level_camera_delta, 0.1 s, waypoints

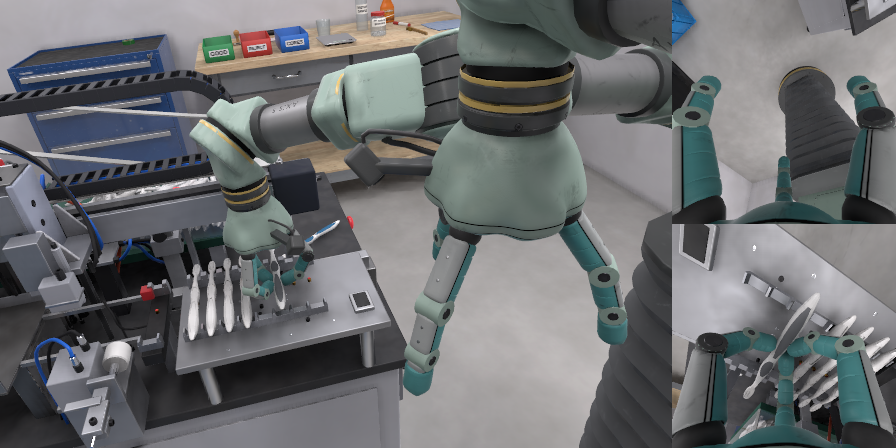R -129 435 533, 7 100 2, -98 7 -21, 11, tips 0 -18 132, 9 7 130, -8 8 130. L 92 248 259, 0 100 0, -22 0 98, 142, tips 0 82 147, 71 -41 147, -71 -41 147. Camera 1369, -5 53 85, 100 9 0

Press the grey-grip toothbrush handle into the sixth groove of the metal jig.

R501504500500500500489t500505496i497496497m503496497 L501500500
